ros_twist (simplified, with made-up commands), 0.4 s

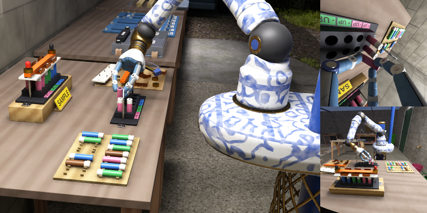R 476 -132 89, 18 80 -58, 13 56 81, 26, tips 0 -35 147, 11 3 150, -15 5 151. Base. Camera 269 1100 557, 6 -92 -39, -99 -9 5

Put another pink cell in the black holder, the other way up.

twist: {linear: {x: -0.017, y: -0.005, z: -0.010}, angular: {x: 0.04, y: 0.20, z: 0.00}}
gripper: {position: 0.011}
thumb: {thumb_x: 0.000, thumb_y: 0.000, thumb_z: 0.000}
index: {index_x: 0.000, index_y: 0.000, index_z: 0.000}
middle: {middle_x: 0.000, middle_y: 0.000, middle_z: 0.000}
cmd_vel: {linear: {x: 0.000, y: 0.000}, angular: {z: 0.000}}
